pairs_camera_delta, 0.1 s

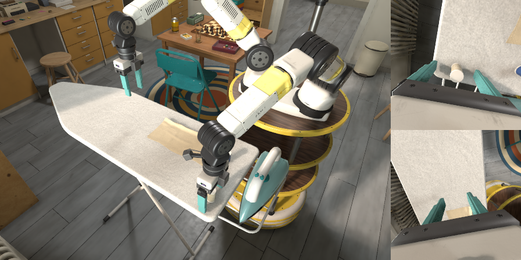R -253 -170 1037, 0 74 67, 55 -57 62, 59. L 52 215 817, 0 74 68, 54 -57 62, 100. Camera 1609, 0 -74 -67

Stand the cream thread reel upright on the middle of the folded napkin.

R: position x=+0 y=+0 z=+0 | L: position x=-1 y=+0 z=+0 rotation rx=+0.0 ry=+0.0 rz=-0.1 grip=-40
